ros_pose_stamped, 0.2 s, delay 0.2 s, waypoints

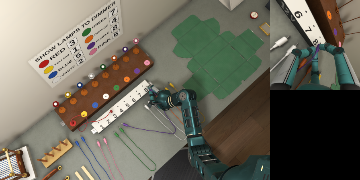R 454 -334 814, 70 -32 -63, -7 -92 39, 7, tips 0 -6 151, 19 11 153, -6 4 151. Base. Camera 352 89 2211, 13 -27 -96, -91 -41 0
pose: {position: {x: 0.4539, y: -0.3335, z: 0.8138}, orientation: {x: 0.902, y: 0.042, z: 0.381, w: 0.196}}
gripper: {position: 0.0072}
thumb: {thumb_x: 0.0000, thumb_y: -0.0064, thumb_z: 0.1512}
index: {index_x: 0.0191, index_y: 0.0110, index_z: 0.1528}
middle: {middle_x: -0.0064, middle_y: 0.0037, middle_z: 0.1514}
base: {forward: 0.0000, left: 0.0000, turn_left: 0.000}

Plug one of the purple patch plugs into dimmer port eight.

pose: {position: {x: 0.4532, y: -0.3324, z: 0.8256}, orientation: {x: 0.904, y: 0.042, z: 0.377, w: 0.195}}
gripper: {position: 0.0338}
thumb: {thumb_x: 0.0000, thumb_y: 0.0206, thumb_z: 0.1317}
index: {index_x: -0.0203, index_y: -0.0118, index_z: 0.1204}
middle: {middle_x: 0.0271, middle_y: -0.0146, middle_z: 0.1199}
base: {forward: 0.0003, left: 0.0000, turn_left: 0.000}
